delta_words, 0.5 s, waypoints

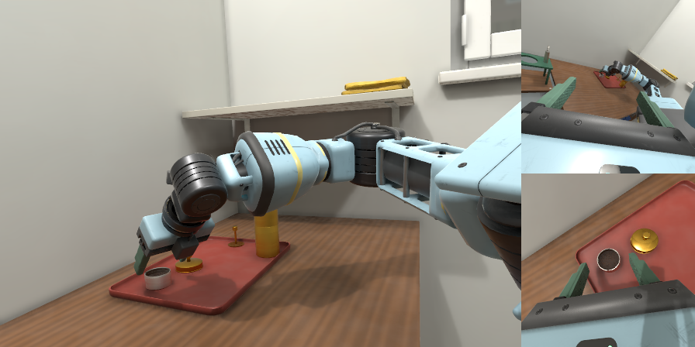R -192 213 607, -47 71 52, 75 0 67, 72. L 31 -19 -14, -43 7 90, 85 -31 43, 110. Base. Camera 270, -1 11 99, 100 6 0

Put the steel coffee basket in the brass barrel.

R left 14 down 19 away 15 tipaway 0 L right 0 B500500500
